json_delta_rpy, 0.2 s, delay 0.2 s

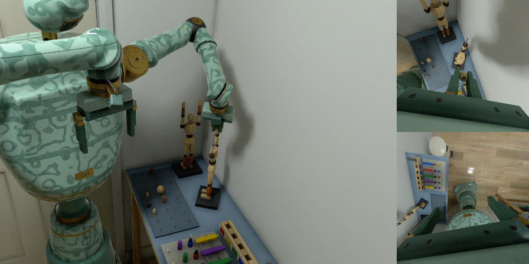R 348 -18 645, 0 1 -100, 0 -100 -1, 110. L 191 526 411, -23 30 -93, 79 61 0, 16. Base. Camera 965 -336 1080, -61 60 -51, 67 74 7

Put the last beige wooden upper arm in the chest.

{"left": {"position": {"x": 0.0, "y": 1.1, "z": -5.1}, "grip": 0.00}}
